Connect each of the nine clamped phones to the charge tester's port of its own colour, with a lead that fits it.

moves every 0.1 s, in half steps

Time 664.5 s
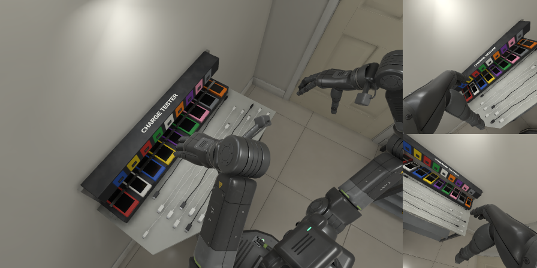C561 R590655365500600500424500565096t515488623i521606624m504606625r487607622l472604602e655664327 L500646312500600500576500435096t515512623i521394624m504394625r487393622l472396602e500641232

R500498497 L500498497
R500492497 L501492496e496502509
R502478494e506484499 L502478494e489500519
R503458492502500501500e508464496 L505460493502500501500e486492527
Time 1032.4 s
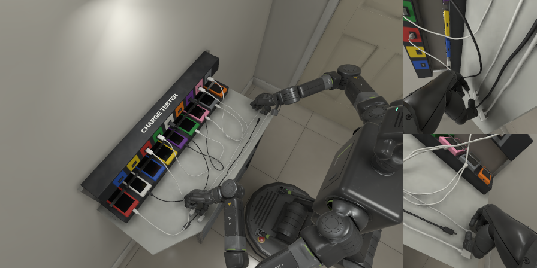C561 R571760424501600500417500556005t518532607i518562608m507543574r490541566l479539560e665713440 L487759299460571442582500443011t518472607i517435608m507457574r490460566l479461559e530719235

R502512499 L498514501
R502512499 L496508505500502500500
R502510499 L493504507500504500500
R500510500 L491504508500504500500
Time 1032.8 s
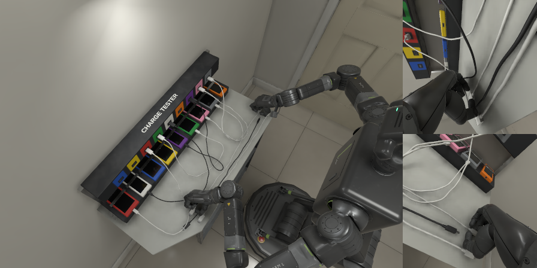C561 R571763424501600500417500556005t518532607i518562608m507543574r490541566l479539560e665713440 L486761300459571442582500442011t518472607i517435608m507457574r490460566l479461559e530720235

R500506500 L491502508500504500500
R500506500 L493504507500504500500
R502506499 L495506503
R502508499 L498510501
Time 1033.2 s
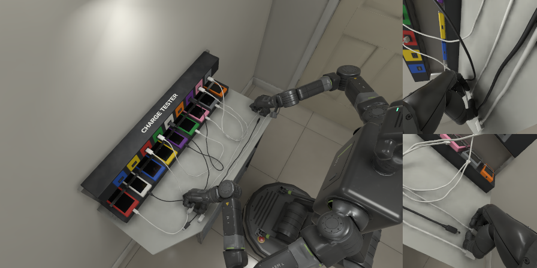C561 R571763424500600501417500556005t518532606i518561607m507543574r490541566l479539560e665714440 L485762302458571443580500440011t517472606i517435608m507457574r490460566l479461559e530720236

hold
L502508499
Rt500499500i500501501
Li500499501
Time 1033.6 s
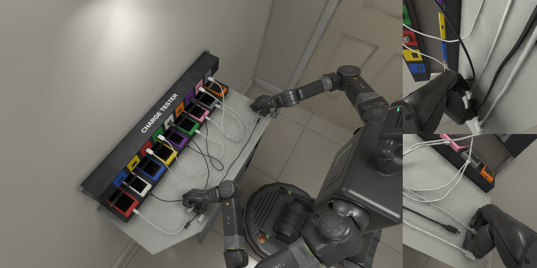C561 R571763424500600501417499556005t518533606i518561607m507543574r490541566l479539560e665714440 L485762301458571443580501440011t517471606i517435607m507457574r490460566l479461559e530720236

L500508500
hold
R502506499t500504500i500497501 Lt501496501i500504501
R502504499i500496501 Lt501495500
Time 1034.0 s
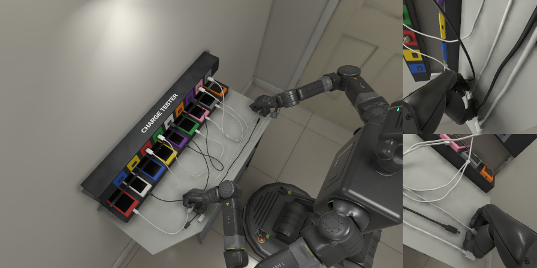C561 R571763424500600501417499556003t518534606i518560607m507543574r490541566l479539560e665714440 L485762302457571444580501440009t516470606i518435608m507457574r490460566l479461559e530720236

Li500505500
R502504499t500503500i501496500 Li501505500
Ri501496500 L503508498i501505500
R502502499i501496501 L505506497t501500500
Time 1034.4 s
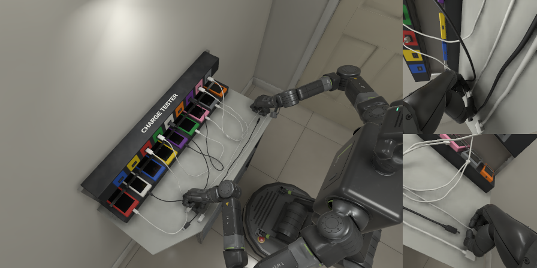C561 R571763424500600501417499556000t518537606i519556607m507543574r490541566l479539560e665714440 L484762302457571444580501440005t517467606i518438608m507457574r490460566l479461559e530720236

Rt500502500i500496501 L505504497t501499499i501504498
R502500499t500502500i500496501 L502500496t501494497i501508496m500500497r500500497l500500498
R503498498t500499500i499500500 L502496496t501490495i502511494
R503494498t500504498i500495498m500500499r500500499l500500499 L501486497m500500497r500500497l501500497
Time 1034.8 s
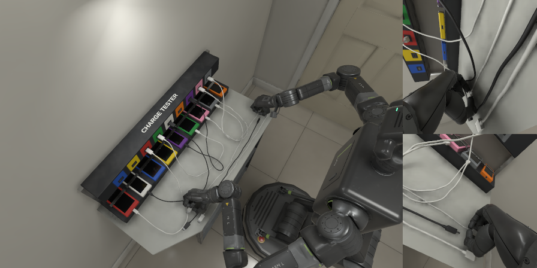C561 R571763424500600500417500556000t518537607i519554608m507543574r490541566l479539560e665714440 L485762301458571443580500440004t518467606i518439607m507457571r490460563l479461558e530720236

R502488499t500505497i501494497m500500497r500500497l500500497 L502478499t501493497i502508496m500500497r500500497
R500480500t500506497i501494497 L500472500t500496499i501505498m500500497r500500497l501499498
R500474500i501494496m500500497r500500497 L502474499m500500497r500500497l500500498
R502470499i501495497m500500497r500500497l501501498 L502474499m500500497r500500497l500500498
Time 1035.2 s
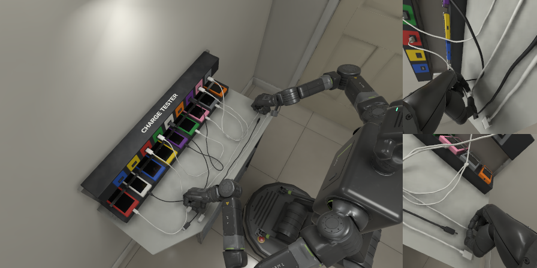C561 R571760424500600500417500556000t517538606i519553608m507543570r490540562l478539557e665713440 L485757301458571443580500440003t518466606i518439608m507457568r490460560l479460555e530718236

R502470499m500500497l501501498 L502476499m500500497l500500498
R502472499m500500497r500500497l501501498 L500478500t500496498i501506498m500500497r500499497l500499498
R500476500m500500497l500501498 L500484500
R500482500m500500497r500501497l500500498 L500488500m500499498l500499498
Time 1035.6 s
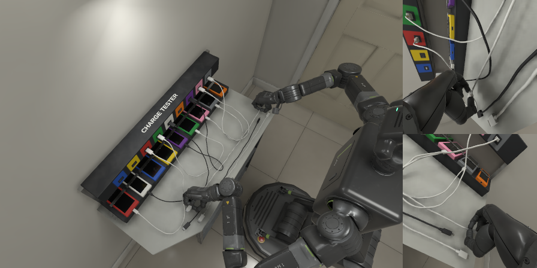C561 R571755424500600500417500556000t517538606i519553608m507543567r490541559l479541554e665711441 L485754302458571443580500440004t518467606i518440608m507457565r490459557l479460553e529717236

R500488500
R502494499m500501497r500501498l500501498 Lt500495498m500499498r500499499l500499499
L502498499
hold
Rm500501499r500501499l500500499 Lr499499499
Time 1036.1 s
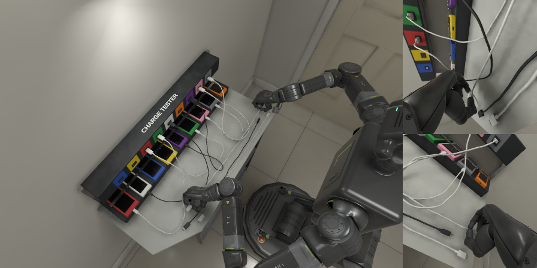C561 R571754424501600500417500556000t517538606i519553608m507544563r490542557l478542552e665711441 L485753302458571443580500440004t518467606i518440608m507455563r490458556l478459551e529717236

R502498499 L502498499
R513494491 L513494491
R529490478 L529490483e504486481
R553484460 L552482470
R571478448 L568472462
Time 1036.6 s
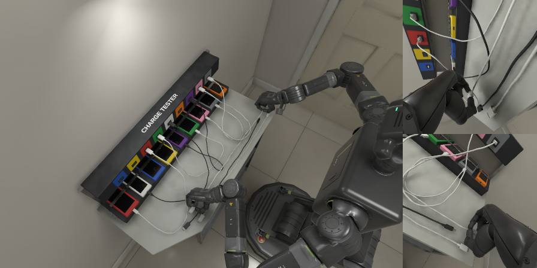C561 R576753421500600500417500556000t517538606i519553608m507545563r490542556l478542551e668710441 L489752299458571443580500440004t518467606i518440608m507455563r490458556l478458551e530715233

R573462447 L570458461
R563446453t501506497i501494496r499501499 L559444466t500494498i501507497r500499500
R539442469t501507497i501493496 L536442478500500500500t500493497i501508496
R517448486t501508496i502492495 L516450492t501491496i502509495
